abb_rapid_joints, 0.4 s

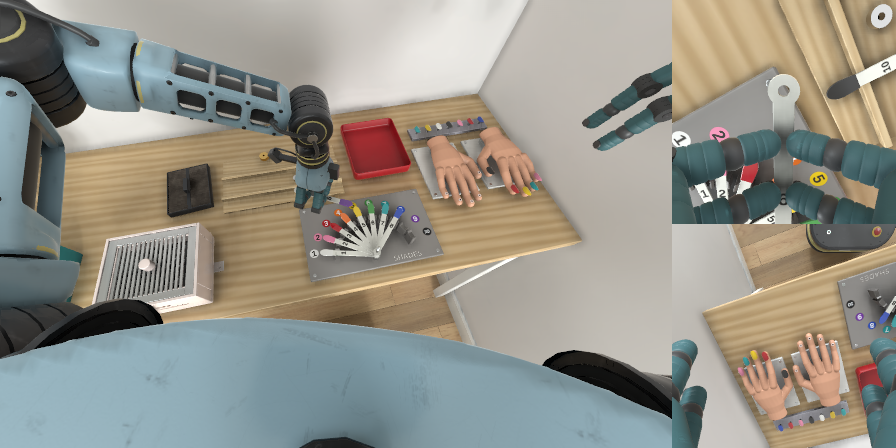R joints 3 132 11 108 -46 88 110, 385 -352 1163, 0 0 -100, 0 100 0, 112, tips 19 -66 131, 19 66 131, -19 66 131, -19 -66 131. L joints 105 27 -119 107 -83 66 63, 425 82 894, 0 1 -100, 98 -19 0, 2, tips 19 9 109, 19 -10 109, -19 -9 109, -19 9 109. Torso joints 697. Base. Head 6 63. Camera 116 6 1377, 45 5 -89, 11 -99 0
T_ROB_R: MoveAbsJ [2.7,132.0,10.7,107.6,-46.2,88.4,110.1], vmax, fine, tool0;
T_ROB_R: g_MoveTo 111.7;
T_ROB_R: Set_thumb [18.6,-65.8,131.2];
T_ROB_R: Set_index [18.6,65.7,131.2];
T_ROB_R: Set_middle [-18.6,65.7,131.2];
T_ROB_R: Set_ring [-18.6,-65.7,131.2];
T_ROB_L: MoveAbsJ [105.2,27.4,-119.2,106.8,-83.0,65.8,63.3], vmax, fine, tool0;
T_ROB_L: g_MoveTo 2.3;
T_ROB_L: Set_thumb [18.5,8.9,108.7];
T_ROB_L: Set_index [18.6,-9.6,108.7];
T_ROB_L: Set_middle [-18.6,-9.5,108.7];
T_ROB_L: Set_ring [-18.6,9.0,108.7];
Set_torso [697.2];
Set_base [0.0,0.0,0.0];
Set_head [6.1,62.9];

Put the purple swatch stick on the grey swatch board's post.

T_ROB_R: MoveAbsJ [2.7,131.9,10.6,107.7,-46.2,88.4,110.1], vmax, fine, tool0;
T_ROB_L: MoveAbsJ [103.5,4.1,-114.7,99.1,-79.4,65.1,120.2], vmax, fine, tool0;
T_ROB_L: g_MoveTo 0.0;
T_ROB_L: Set_thumb [18.5,6.6,107.2];
T_ROB_L: Set_index [18.6,-5.8,106.1];
T_ROB_L: Set_middle [-18.6,-5.7,106.2];
T_ROB_L: Set_ring [-18.6,6.0,106.7];
